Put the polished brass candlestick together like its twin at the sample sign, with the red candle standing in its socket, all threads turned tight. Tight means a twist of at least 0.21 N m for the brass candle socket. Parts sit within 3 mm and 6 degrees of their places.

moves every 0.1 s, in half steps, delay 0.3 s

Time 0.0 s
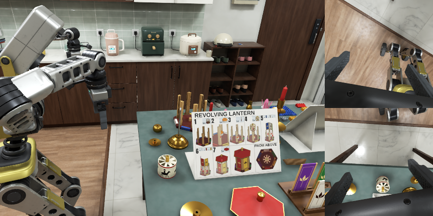C528 R447603421500600500457500590110e416554356 L381608556500600500543500410110e310563567

hold
L499492506500498500500
L499478518500494500500
L499458534500484500500
L498440547500472500500
L497442545500468500500
L499458534500472500500
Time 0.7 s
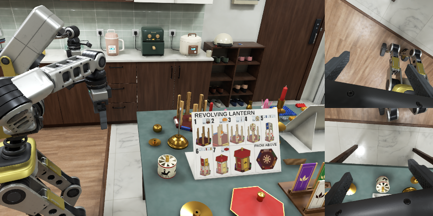C528 R447603421500600500457500590110e416554356 L381605558500600500546500411110e310563567

L501478519500482500500
hold
L499500502
hold
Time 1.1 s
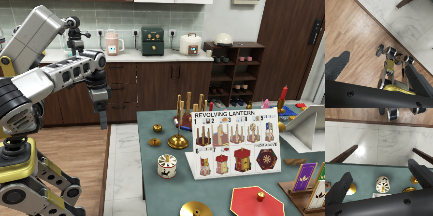C528 R447603421500600500457500590110e416554356 L381594567500600500564499423110e311558564

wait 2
R502500501503502502500
R502502504508506502500
R503502506514510504500e495512488
R506502510519512507500
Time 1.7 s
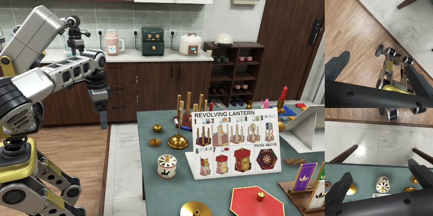C528 R447603421500600500457500590110e416554356 L381594567500600500565500424110e311558564

R508502514526516511500e496524479
R511502516532520512500e495530476
R514500520536524514500e496536472
R519496523539526516500e500544472
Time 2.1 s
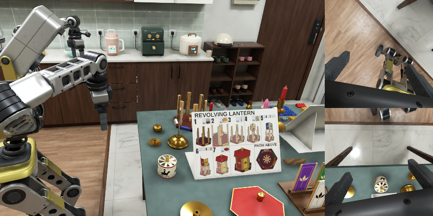C528 R448604422497599510463490592110e416557353 L380594567500600500565500424110e311558564

R524494526544528519500e500550472
R529490529550532522500e503560471
R535486532552534526500e506564474
R541484533555534530500e509566480
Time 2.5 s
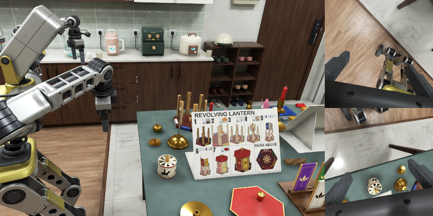C528 R451603426491593536481463591110e415564348 L380594567500600500565500424110e311558564

R549482535557534533500e512570484
R555482537557534538500e519576491
R562484536556534542500e525584496
R567488539556534547500e530582504
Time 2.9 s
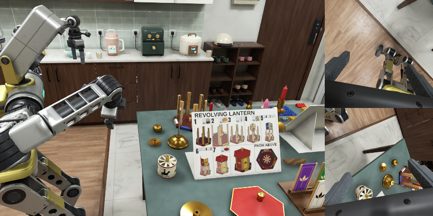C528 R458601433489570571512430570110e416577343 L381594567500600500565500424110e311558564

R570492546556530551500e536580514
R573502550551528555500e540576523
R574512560545524559500e548572537
R570520571538520562500e552566546
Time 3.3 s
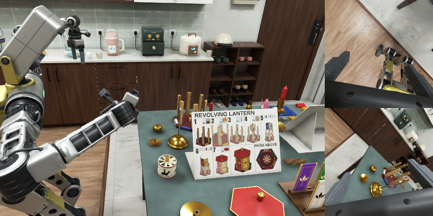C528 R471597441495530595549418529110e421595342 L381594567500600500565500424110e311558564

R564532584533518563500e554554555
R555544597525516564500e554546562
R543552609518512564500e555538569
R528562618510508562500e556530579
